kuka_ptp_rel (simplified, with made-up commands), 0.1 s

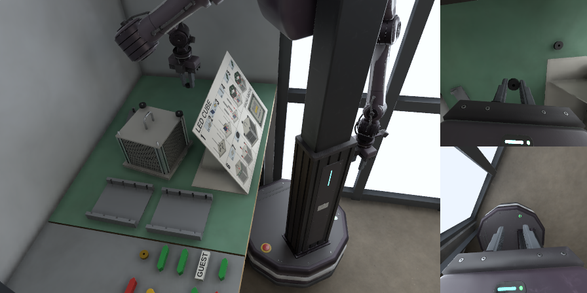R joints -2 15 -127 27 11 -15 -146, -40 -258 591, 0 0 -100, -100 0 0, 40. L joints 16 60 -41 103 -74 -33 67, 361 313 943, 1 0 -100, -72 -69 0, 25. Torso joints 939. Base. Camera -733 555 1724, 66 -21 -72, -38 -92 -8

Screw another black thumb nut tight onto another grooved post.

L: PTP_REL {A1 -5.23, A2 6.23, A3 2.63, A4 4.15, A5 3.54, A6 3.06, A7 8.63}
L: GRIP(0.4)
